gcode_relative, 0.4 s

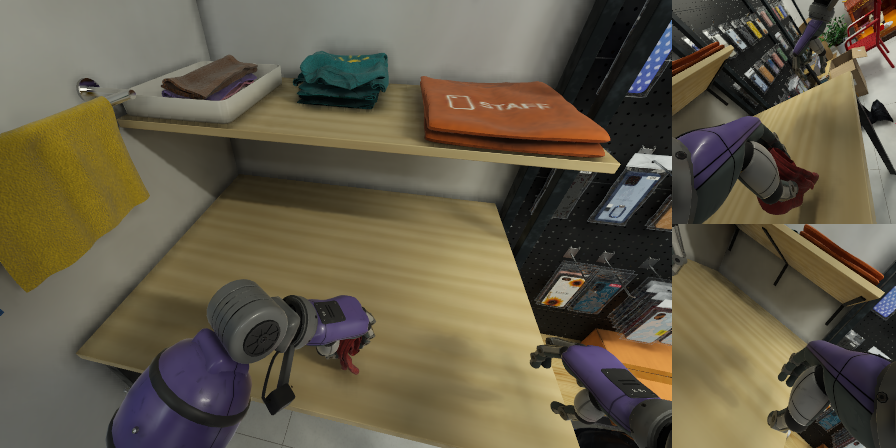R 343 -329 883, 26 0 -97, 97 0 26, 44, tips 15 17 124, 24 76 125, 7 76 125, -10 40 66. L 398 -19 893, 16 -9 -98, -42 90 -15, 29, tips 15 -25 124, 21 -68 126, 4 -69 125, -13 -64 122. Base. Head 0 40. Camera 157 0 1358, 77 0 -64, 0 -100 0

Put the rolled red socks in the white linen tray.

T1 G91 G1 X0.0 Y0.0 Z0.0 A0.0 B0.0 C0.0 S44.8
T2 G91 G1 X0.8 Y-1.0 Z31.5 A-2.0 B-1.7 C2.8 S27.2
T2 M100 (ring) 0.0 1.2 0.1
